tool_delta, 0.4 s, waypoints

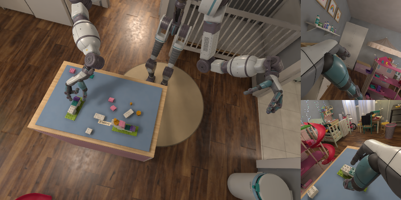R -346 905 379, 2 73 -68, -100 -1 -4, 34, tips 22 20 153, 21 95 154, 9 54 92. L 647 699 323, -73 43 -53, -36 41 84, 119, tips 21 13 152, 30 -130 154, 6 -130 154. Base. Camera 1022, 10 91 39, 99 -11 0

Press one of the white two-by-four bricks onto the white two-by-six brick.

R515469525536494459500t500500500i499500500m500500500 L500500500 B500500500
